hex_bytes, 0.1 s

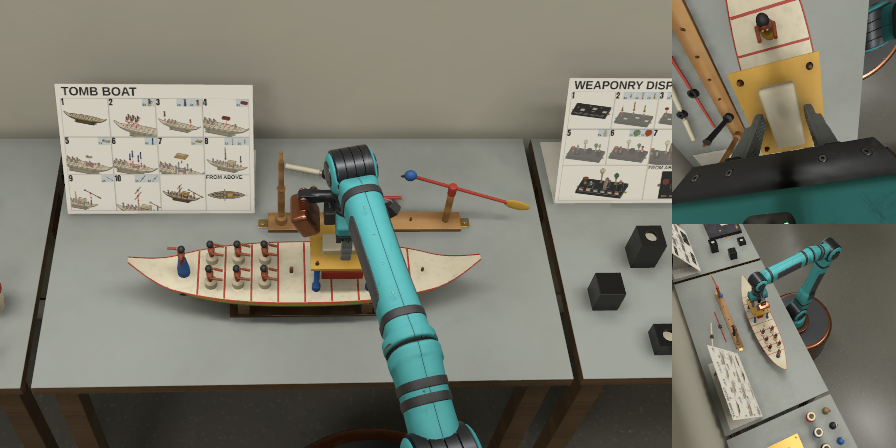R 88 1503 1059, 1 100 0, 4 -1 -100, 54. Camera 1696, 4 81 59, 100 -5 0

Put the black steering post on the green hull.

8067FF7B68027FE81E81B
